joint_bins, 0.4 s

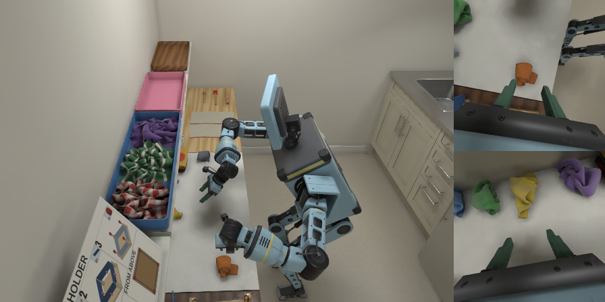R joints 128 5 -95 97 55 -85 93, 566 58 130, 63 3 -78, 3 -100 -1, 68. L joints 129 80 -79 100 113 -99 -65, 451 424 198, -1 -34 -94, -100 0 1, 51. Torso joints 317. Base. Camera 518 1239 1348, -5 -78 -62, -100 5 2

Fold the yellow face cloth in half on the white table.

117 134 125 105 120 163 91 159 128 128 128 128 128 128 128 118 128 128 128 128
